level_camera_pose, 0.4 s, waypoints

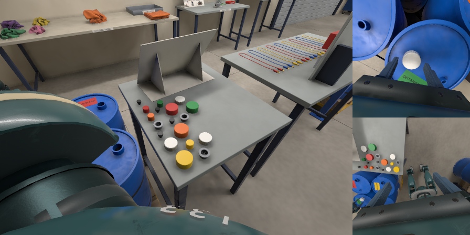R 212 22 242, 0 100 0, 77 0 -64, 110. L -606 453 446, 1 100 -1, -58 0 -81, 67. Base. Head 40 44. Camera 500, 0 69 72, 100 0 0
R553505311500600500577500436110 L348613361501600499442500419067 B500500500 E500500

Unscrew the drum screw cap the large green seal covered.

L348618361500600499442499419027
